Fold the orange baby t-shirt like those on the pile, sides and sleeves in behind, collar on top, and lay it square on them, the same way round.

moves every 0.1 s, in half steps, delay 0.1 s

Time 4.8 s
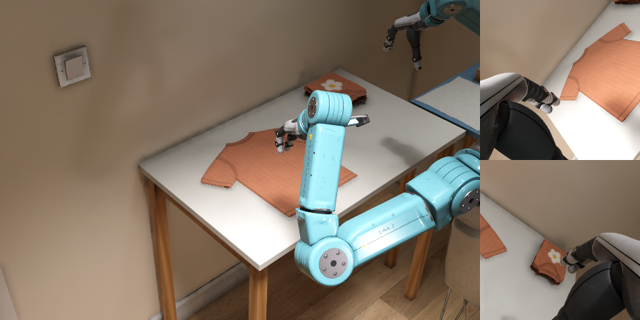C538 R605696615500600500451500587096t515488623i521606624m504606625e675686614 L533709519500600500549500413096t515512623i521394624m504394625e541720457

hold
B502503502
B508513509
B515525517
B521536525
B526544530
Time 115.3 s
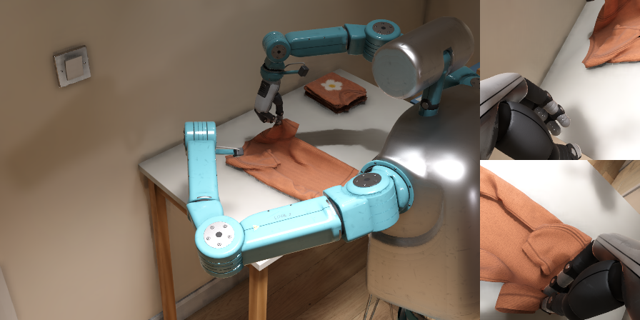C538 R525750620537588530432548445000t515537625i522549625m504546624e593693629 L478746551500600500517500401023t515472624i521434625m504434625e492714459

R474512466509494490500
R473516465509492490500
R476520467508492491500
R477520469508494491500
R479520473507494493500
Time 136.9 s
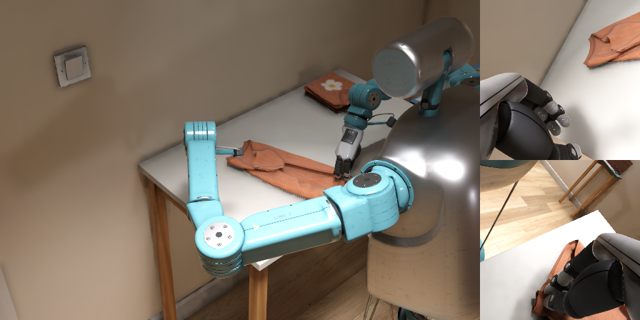C538 R572772585499600499447498416000t514541625i521550626m504550625e643718646 L478746551500600500517500401023t515472624i521434625m504434625e492714458

Rt506540477
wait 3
R500498497501500499500
R498494496503502497500
R497490494507502495500
R494488495510502495500
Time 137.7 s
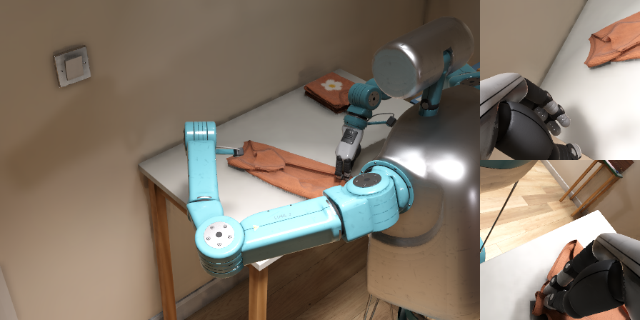C538 R572772585500600500446500416000t515541625i522550626m506550625e643718646 L478746552500600500517500401023t515472624i521434625m504434625e492714459

R494490492511502494500e466484502
R492492490511502491500
R492492490511502491500
R492494490511502494500
R492496490510502495500
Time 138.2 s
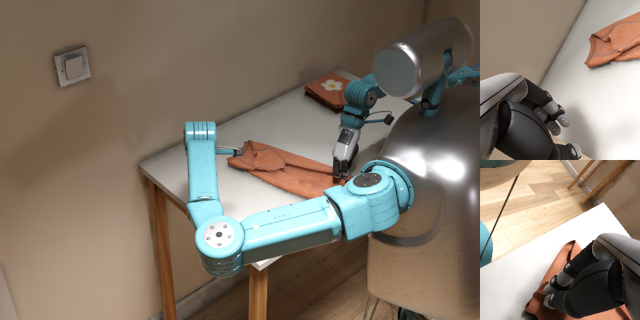C538 R571769583507599509445512417000t515541625i522550626m506550625e633715646 L478746551500600500517500401023t515472624i521434625m504434625e492714458

R494498492507502495500
R496500496
hold
hold
R503496503497500503500
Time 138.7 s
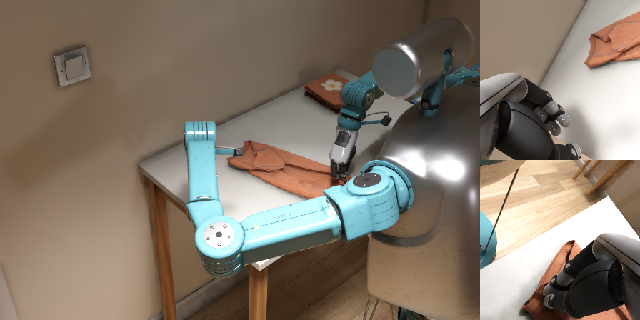C538 R569769582510598514444517419000t515541625i522550626m506550625e628714645 L478746552500600500517500401023t515472624i521434625m504434625e492714459

R505492507494500503500
R508490510492500506500
R509490511490502508500
R511488512488502508500
R512488516486502509500
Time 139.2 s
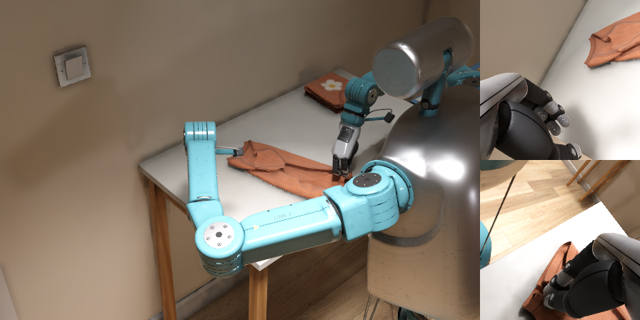C538 R570767583506599510444512418000t515541625i522550626m506550625e635714646 L478746552500600500517500401023t515472624i521434625m504434625e492714458

R514492518486502509500
R515494519486502509500
R515496522488502508500
R515496522488502508500
R515498519490500508500
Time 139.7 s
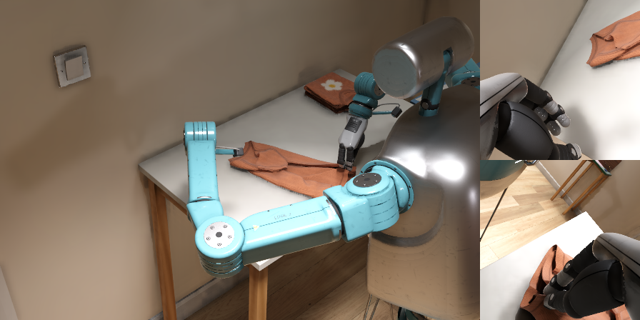C538 R574764588498600496442496419000t515541625i522550626m506550625e649714646 L478746551500600500517500401023t515472624i521434625m504434625e492714458

R515498519492500506500
R512498516493502505500
R508500512494502503500
R505500507
R500500503
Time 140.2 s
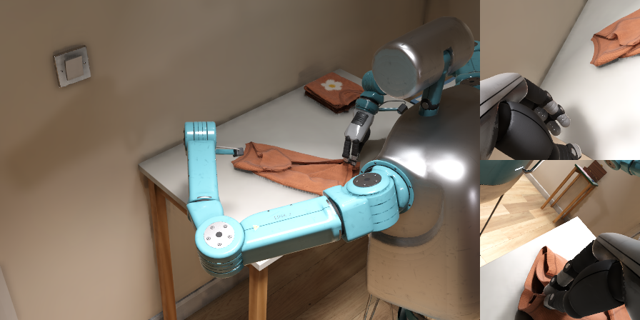C538 R577764592492599489441486420000t515541625i522550626m506550625e659714644 L478746551500600500517500401023t515472624i521434625m504434625e492714458

hold
R500500500
hold
hold
hold
R499500499504498498500
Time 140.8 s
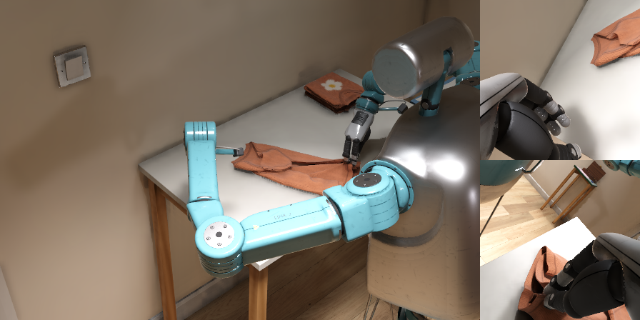C538 R577764593492599489441486420000t515541625i522550626m506550625e659714644 L478746552500600500517500401023t515472624i521434625m504434625e492714458

R497500494508498494500
R495500493512496492500
R494502492515494489500
R492502490518494489500
R492504490521494486500
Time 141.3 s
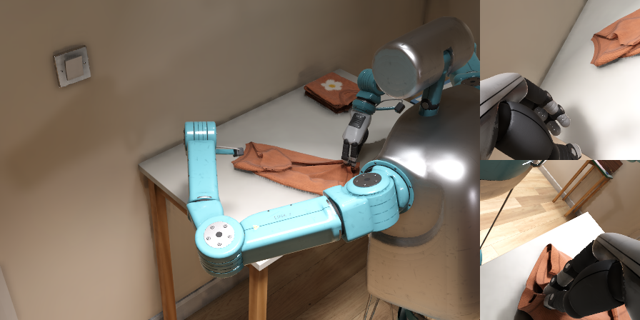C538 R577764591499600499444498417000t515541625i522550626m506550625e653714645 L478746552500600500517500401023t515472624i521434625m504434625e492714459

R492504488522494485500
R491504489525492485500e427488504
R491506489525492485500e426486501
R492506488523494486500e428488496
R494508486523494486500
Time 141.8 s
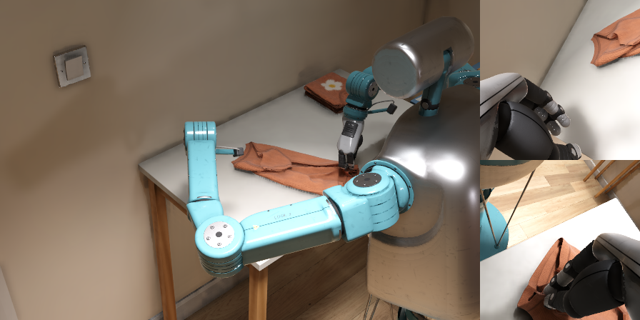C538 R575765590511598518450521416000t515541625i522550626m506550625e636712646 L478746552500600500517500401023t515472624i521434625m504434625e492714459

R492510488522494488500
R492510488521494489500
R497512489519496488500
R495510490517496491500
R497510492515496492500
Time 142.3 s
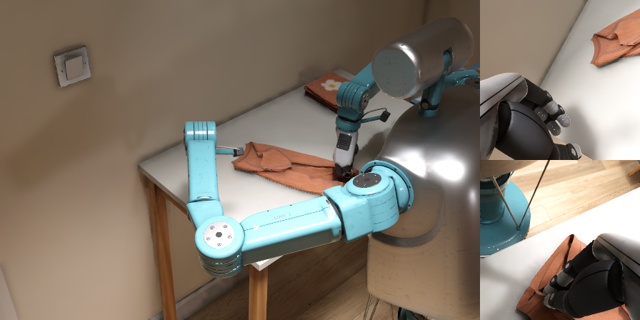C538 R574768587521589539458545421000t515542625i522550626m506550625e618710643 L478746552500600500517500401023t515472624i521434625m504434625e492714459

R497508494514496494500
R497506494510498495500
R498504496
hold
hold
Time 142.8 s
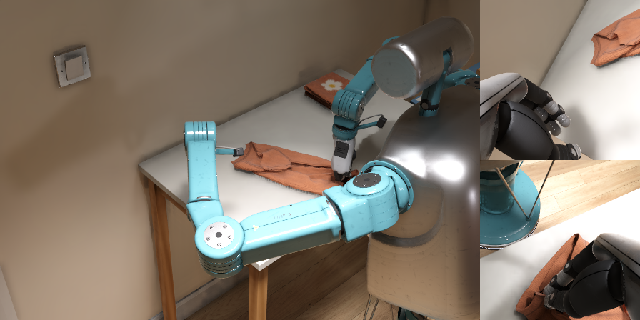C538 R573769586524585547462553424000t515542625i522550626m506550624e610710640 L478746551500600500517500401023t515472624i521434625m504434625e492714459

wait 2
R500498500497500500500t505539478i496474486
R501496501496500502500t504528486i498483491m499495496
R501494501494500503500t501505496i499503499m499507499
R501494501494498503500t500488500i500510499m499515501
R501494501494500503500t501484500i501516499m499516501
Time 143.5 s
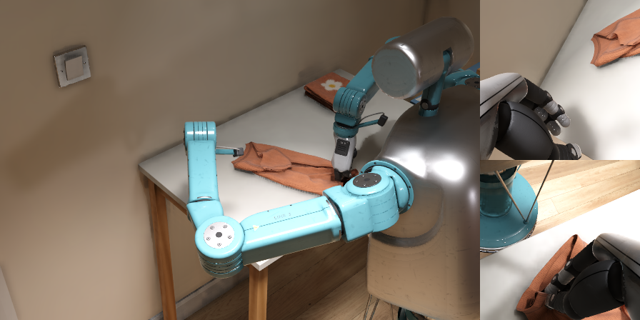C538 R573768586522587544461550422000t514542624i521553626m505554624e612710641 L478746552500600500517500401023t515472624i521434625m504434625e492714458

R501494501493500502500t501483501i500516500m499512502
R500494503492500503500t500492500i500508500m500504500
R500494503493500505500t500499500i500501500
R500488500494502503500m500499500
R499480499494502503500
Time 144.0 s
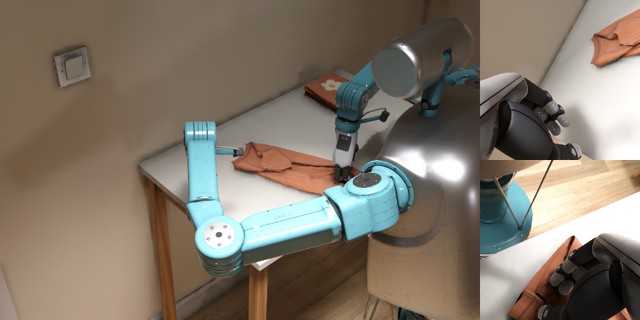C538 R573767586520590539460544420026t515526624i521568625m504567625e616710643 L478746552500600500517500401023t515472624i521434625m504434625e492714458

R497474497493504505500
R497470497490506505500i500500501
R496470499490506505500
R496472502490508505500
R495474509490512508500
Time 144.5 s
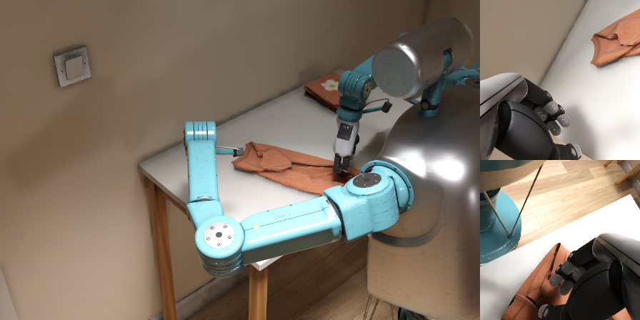C538 R572760585517593531455536418024t515527624i521567626m504566625e620708644 L478746552500600500517500401023t515472624i521434625m504434625e492714458

R494474519490514508500
R489476530492516506500
R484478542492518506500
R477478552490520508500e541492505
R475480558489520509500e543492504
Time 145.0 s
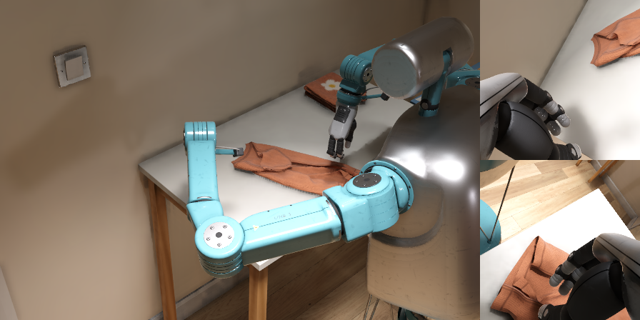C538 R569753592515597520441525423024t515527624i521567626m504566625e629706646 L478746551500600500517500401023t515472624i521434625m504434625e492714458

R473484562489520509500
R473490562490520508500
R472496558492520509500
R471498552493520507500
R470500548496520507500
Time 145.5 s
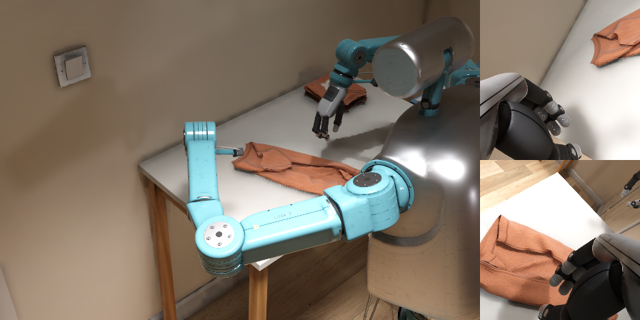C538 R561750608510599509426513434024t515527624i521567626m504566625e639706647 L478746552500600500517500401023t515472624i521434625m504434625e492714458

R470500545496520507500
R470500543497520506500
R468500541497520506500
R466502537497518506500
R469502534497516506500
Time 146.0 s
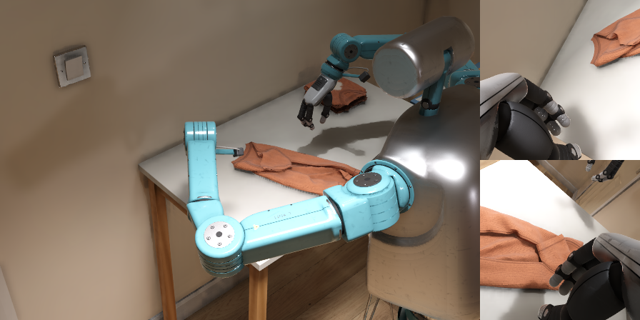C538 R553750620506600503414507449024t515527624i521567626m504566625e639708647 L478746551500600500517500401023t515472624i521434625m504434625e492714458

R469502531497516506500e492498500
R472504528497514506500e492496500
R474502525499512504500
R477502522499512504500
R481502518499510504500
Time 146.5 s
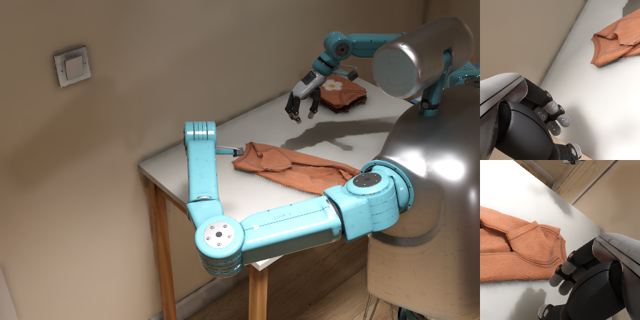C538 R545751627502600501408502461024t515527624i521567626m504566625e636708647 L478746552500600500517500401023t515472624i521434625m504434625e492714458

R487504515500506503500
R492502509
R497500503500502500500
hold
hold
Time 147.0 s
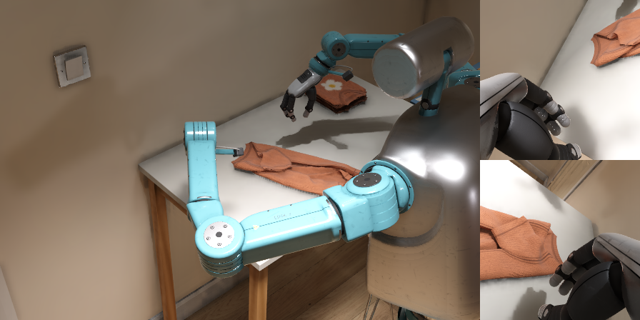C538 R542751630500600500406500465024t515527624i521567626m504566625e635709647 L478746551500600500517500401023t515472624i521434625m504434625e492714458

R500500500 B500499501
B498492506
B494480516
B490466526
B487454535
B485447541
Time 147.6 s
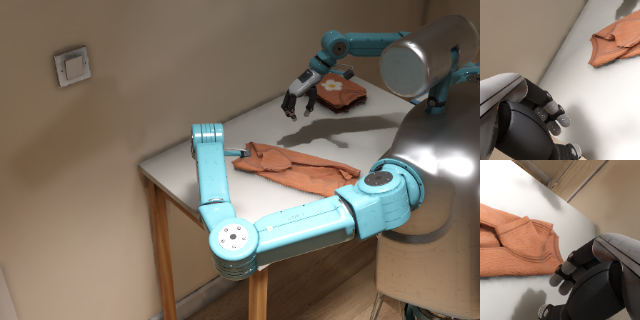C538 R544751631501600500408501461024t515527624i521567626m504566625e635709652 L483747549500600500521500402023t515472624i521434625m504434625e502714457

B485445543
B486447541
B487452537
B490462530
B493475521
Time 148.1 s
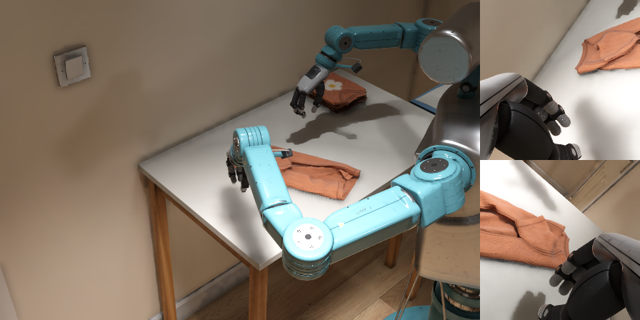C538 R550751635500600500415500447024t515527624i521567626m504566625e637709671 L502746546499600500536500407023t515472624i521434625m504434625e535714457

B497489509
hold
hold
hold
hold
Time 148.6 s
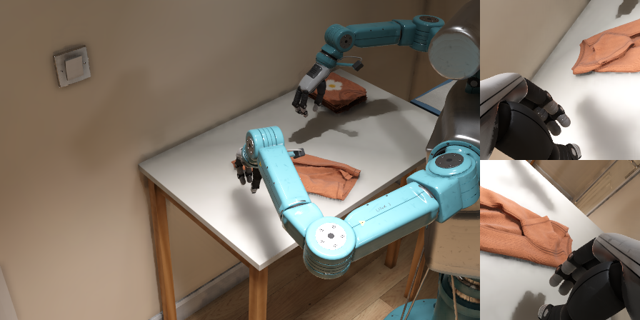C538 R550751636500600500417500444024t515527624i521567626m504566625e636709675 L506747545500600500540500408023t515472624i521434625m504434625e543714458

hold
hold
R491500501500504500500t500495500i500504500m500505500 L497500509500498500500t500506500i500495500m500495500
R483500504497508499500 L492500520502496499500
R475500505497510499500 L487502528502494496500m500495500
R472502505497512499500 L486502533502494496500
